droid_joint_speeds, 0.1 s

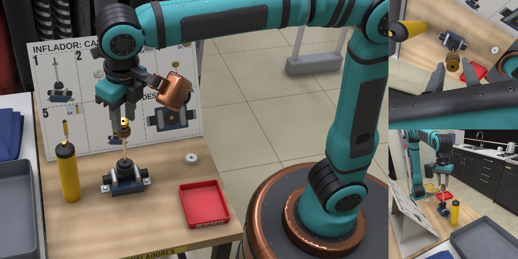R joints -13 2 93 0 84 -131, 668 135 1000, 0 0 -100, -60 -80 0, 34. Camera 588 946 1742, -7 -73 -69, -100 3 6

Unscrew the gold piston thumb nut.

[-0.01, -0.01, 0.02, -0.01, 0.00, 2.07, 0.69]
